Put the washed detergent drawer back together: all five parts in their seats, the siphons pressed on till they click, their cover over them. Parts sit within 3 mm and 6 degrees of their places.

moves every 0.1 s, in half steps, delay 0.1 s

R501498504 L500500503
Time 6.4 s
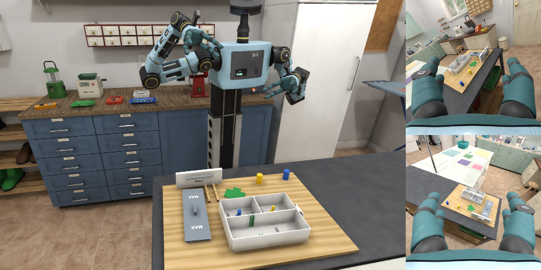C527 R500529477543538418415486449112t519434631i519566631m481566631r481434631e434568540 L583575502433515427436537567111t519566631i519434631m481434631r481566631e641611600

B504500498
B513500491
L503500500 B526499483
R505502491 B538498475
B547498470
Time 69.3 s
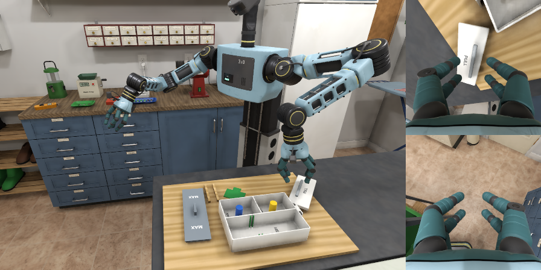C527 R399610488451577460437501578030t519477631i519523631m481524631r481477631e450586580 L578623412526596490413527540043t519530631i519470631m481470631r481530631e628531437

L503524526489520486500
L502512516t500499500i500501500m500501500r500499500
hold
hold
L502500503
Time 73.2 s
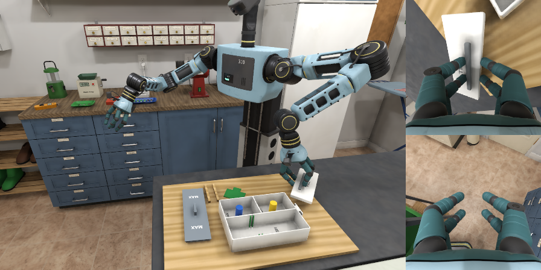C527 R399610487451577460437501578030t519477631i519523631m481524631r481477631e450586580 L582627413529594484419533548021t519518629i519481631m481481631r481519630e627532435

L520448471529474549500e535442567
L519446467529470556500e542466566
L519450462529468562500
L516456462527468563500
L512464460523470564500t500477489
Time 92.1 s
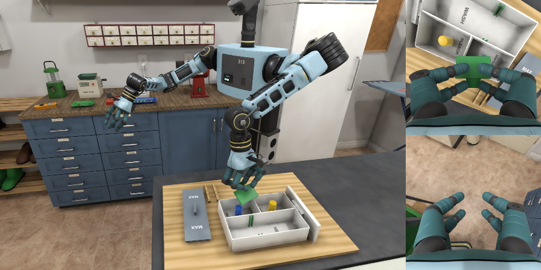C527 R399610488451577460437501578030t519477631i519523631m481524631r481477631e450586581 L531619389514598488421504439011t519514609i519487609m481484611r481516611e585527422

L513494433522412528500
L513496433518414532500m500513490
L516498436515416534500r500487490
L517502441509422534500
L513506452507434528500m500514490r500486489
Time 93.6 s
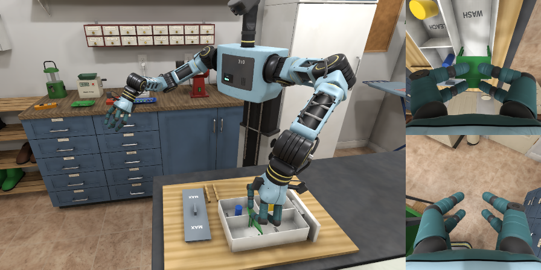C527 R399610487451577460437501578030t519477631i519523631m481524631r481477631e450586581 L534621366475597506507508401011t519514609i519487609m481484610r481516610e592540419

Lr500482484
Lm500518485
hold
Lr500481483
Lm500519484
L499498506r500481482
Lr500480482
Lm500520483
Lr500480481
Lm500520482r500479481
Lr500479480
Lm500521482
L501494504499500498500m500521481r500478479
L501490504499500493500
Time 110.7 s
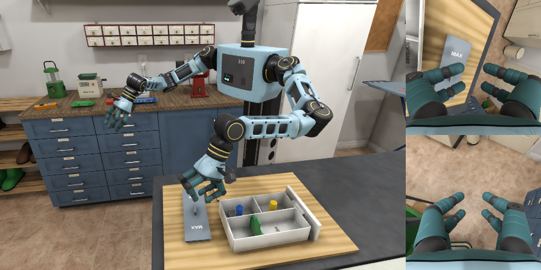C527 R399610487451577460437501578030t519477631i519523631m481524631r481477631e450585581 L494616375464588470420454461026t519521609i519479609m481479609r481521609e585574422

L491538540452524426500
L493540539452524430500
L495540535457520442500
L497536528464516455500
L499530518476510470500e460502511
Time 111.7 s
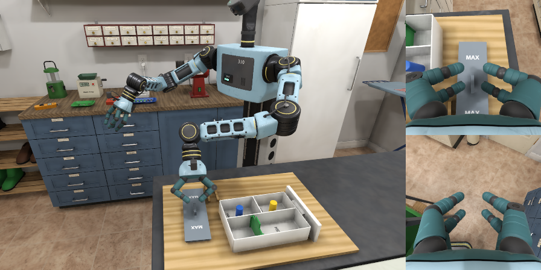C527 R399610488451577460437501578030t519477631i519523631m481524631r481477631e450585581 L492628383507577436401500490026t519521609i519479609m481479609r481521609e565575425

hold
L506514501
L507530499
L507542499
L504544499
L503534500
L503522500
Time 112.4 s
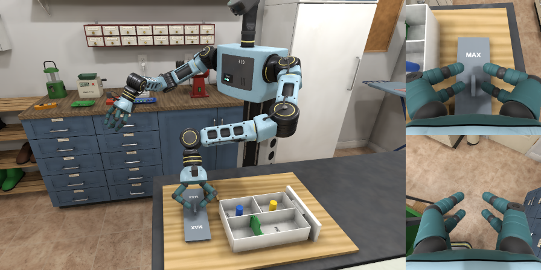C527 R399610488451577460437501578030t519477631i519523631m481524631r481477631e450585581 L493634383507577436401500489026t519521609i519479609m481479609r481521609e564577426

L502512503
hold
hold
hold
hold
Lt500495500i500505500m500505500r500495500
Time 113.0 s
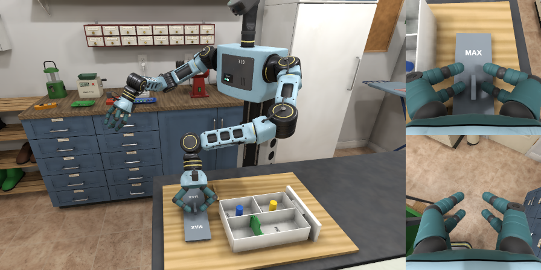C527 R399610488451577460437501578030t519477631i519523631m481524631r481477631e450585581 L493637383507577436401500490026t519521609i519479609m481479609r481521609e564578427

hold
Lt500495500i500505500m500505500r500495500
Lt500495500i500505500m500505500r500495500
Lt500495500i500505500m500505500r500495500
Lt500495500i500505500m500505500r500495500
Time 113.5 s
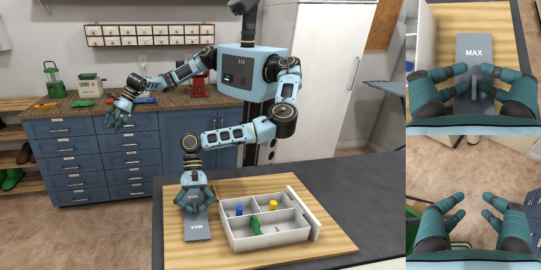C527 R399610488451577460437501578030t519477631i519523631m481524631r481477631e450585581 L493637383507577436401500490013t519515609i519485609m481485609r481515609e564578427

Lt500495500i500505500m500504500r500496500
Lt500495500i500505500m500504501r500496501
Lt500495500i500505500m500504501r500496501
Lt500495500i500505500m500499500r500501500
L503498500t500499500i500501500m500501500r500499500
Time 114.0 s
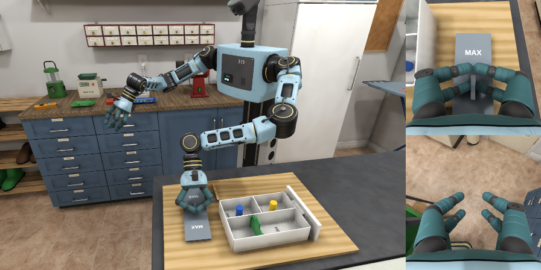C527 R399610488451577460437501578030t519477631i519523631m481524631r481477631e450585581 L493637383507577436401500490000t519507609i519492609m481489610r481510610e564578427

L502494499t500498497i500504496m500505496r500495496
L502486499t500500498i500501498m500503498r500497498
L503476500t500500499
L502472503
L501472502
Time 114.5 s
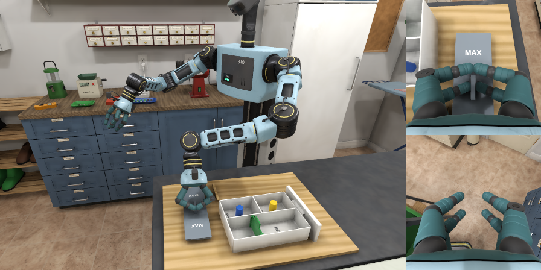C527 R399610487451577460437501578030t519477631i519523631m481524631r481477631e450585581 L493635383507577436401500490000t519507608i519493608m481490609r481510609e564578426

L501468502
L503458500
L508448501500508500500
L520444502500518500500
L537448501500534497500
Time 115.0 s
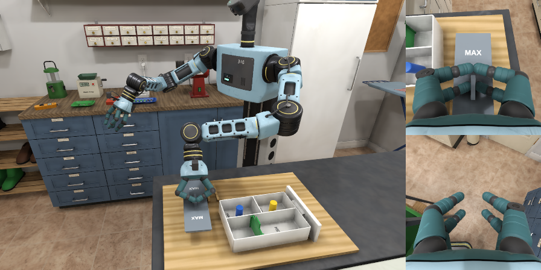C527 R398610488451577460437501578030t519477631i519523631m481524631r481477631e450585581 L494627383505577436400500492000t519507608i519493608m481490609r481510609e566575425

L555460502500550497500
L572474504501566494500
L583484505501580494500
L591490505499588493500
L595492507499590493500
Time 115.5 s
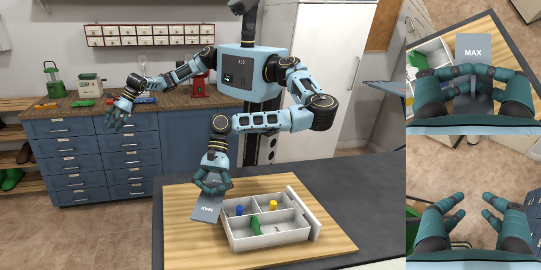C527 R399610488451577460437501578030t519477631i519523631m481524631r481477631e450585581 L506620383480577439406503535000t519507608i519493608m481490609r481510609e589568420

L593492508499592493500
L593490508499592493500
L589490506498590494500
L587492503498586497500
L574496500496574498500
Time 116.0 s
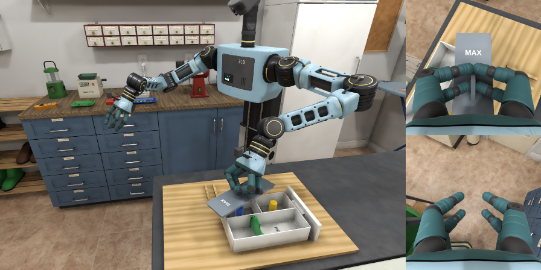C527 R399610488451577460437501578030t519477631i519523631m481524631r481477631e450585581 L524619385451579463448508585000t519507608i519493608m481490609r481510609e619555427

L559502497496558501500
L539506497497540502500
L523508500498524501500
L511506501
hold
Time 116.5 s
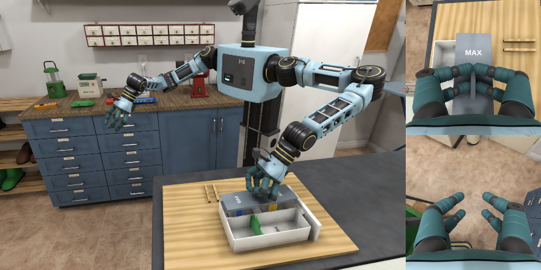C527 R399610487451577460437501578030t519477631i519523631m481524631r481477631e450585581 L534620385441578480481510598000t519507608i519493608m481490609r481510609e628549433

hold
hold
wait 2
L498506504499500498500
L495512504498500497500
L497516505
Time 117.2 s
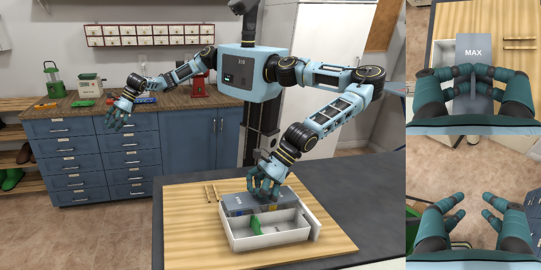C527 R399610487451577460437501578030t519477631i519523631m481524631r481477631e450585581 L534621385441578481482510598000t519507608i519493608m481490609r481510609e628549433

L498514504
L500512503
L501508502
L498504501
L497502502
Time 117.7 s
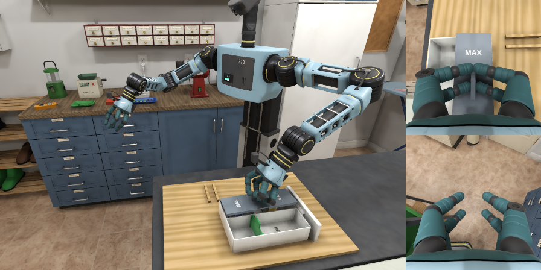C527 R399610487451577460437501578030t519477631i519523631m481524631r481477631e450585581 L534624385442579480482511598000t519507608i519493608m481490609r481510609e627551432

L497502502500500503500
L500504503498500504500
L502504503498500504500
L502502506498500504500
L502500506502500503500
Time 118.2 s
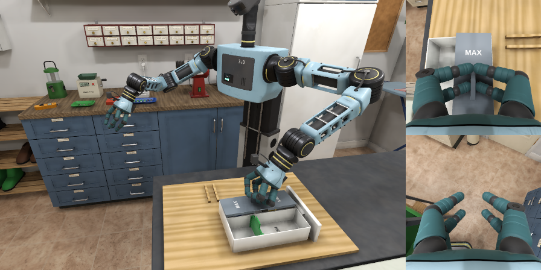C527 R399610487451577460437501578030t519477631i519523631m481524631r481477631e450585581 L533625385440578480482512598000t519507608i519493608m481490609r481510609e626551432

L501500504505500503500
L501502502510500503500
L500506500512500503500
L502506499512500503500
L502506499511500501500
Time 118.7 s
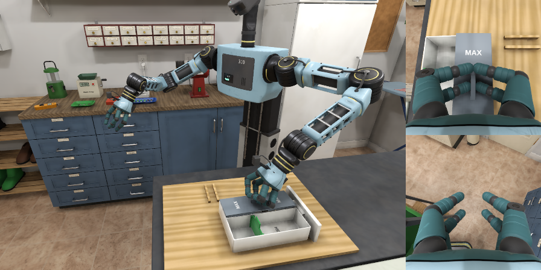C527 R399610487451577460437501578030t519477631i519523631m481524631r481477631e450585581 L533626385439577483481506598000t519507608i519493608m481490609r481510609e626551432

hold
L501500502503500500500
hold
hold
hold
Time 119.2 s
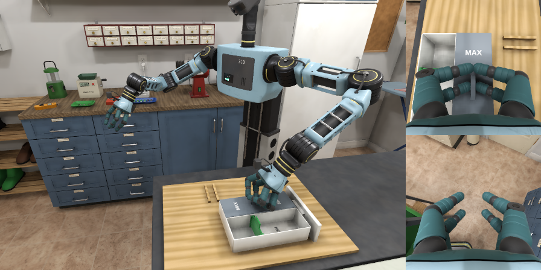C527 R399610487451577460437501578030t519477631i519523631m481524631r481477631e450585581 L534627385438577487481501598000t519507608i519493608m481490609r481510609e625552431

hold
Lm500502499r500498499
Lt500505502i500495502m500497501r500503501
L501498502t500515505i500485505m500488504r500512504
L501496502t500522506i500478506m500481506r500519506
Lt500519504m500481505r500520505
L500498503i500488502m500483503r500518504
L500496503t500504500m500487502r500515503
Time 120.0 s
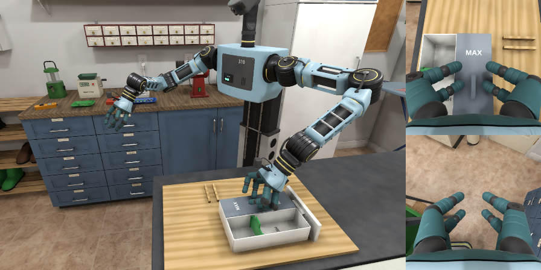C527 R399610488451577460437501578030t519477631i519523631m481524631r481477631e450585581 L534626385438577487481501598038t519528614i519474614m481474613r481525612e625552431

L498492501m500490502r500512503
L498480501r500510502
L500468503m500498500
L501454504m500501499r500502499
L503444508r500499499
